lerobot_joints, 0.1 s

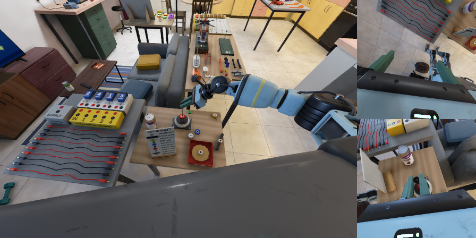R joints 91 41 -83 87 -75 41 -44, 580 -105 186, 21 71 -68, 96 -29 -1, 14. L joints 43 118 7 117 126 -100 27, 309 430 510, 0 0 -100, 0 -100 0, 110. Torso joints 432. Base. Head -9 55. Camera 171 -12 651, 57 -9 -82, -16 -99 0
{"right_j1.pos": 91.0, "right_j2.pos": 41.2, "right_j3.pos": -83.3, "right_j4.pos": 86.7, "right_j5.pos": -75.0, "right_j6.pos": 41.2, "right_j7.pos": -43.9, "right_grip.pos": 13, "left_j1.pos": 42.8, "left_j2.pos": 118.0, "left_j3.pos": 6.7, "left_j4.pos": 116.9, "left_j5.pos": 126.5, "left_j6.pos": -100.3, "left_j7.pos": 27.2, "left_grip.pos": 100, "t1.pos": 432.3, "forward.pos": 0.0, "left.pos": 0.0, "turn_left.pos": 0.0, "pan.pos": -9.4, "tilt.pos": 55.1}

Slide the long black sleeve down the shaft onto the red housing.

{"right_j1.pos": 88.3, "right_j2.pos": 40.1, "right_j3.pos": -83.1, "right_j4.pos": 84.2, "right_j5.pos": -74.8, "right_j6.pos": 40.0, "right_j7.pos": -46.8, "right_grip.pos": 9, "left_j1.pos": 42.8, "left_j2.pos": 118.0, "left_j3.pos": 6.7, "left_j4.pos": 116.9, "left_j5.pos": 126.5, "left_j6.pos": -100.3, "left_j7.pos": 27.1, "left_grip.pos": 100, "t1.pos": 432.2, "forward.pos": 0.0, "left.pos": -0.2, "turn_left.pos": 0.0, "pan.pos": -9.4, "tilt.pos": 55.1}
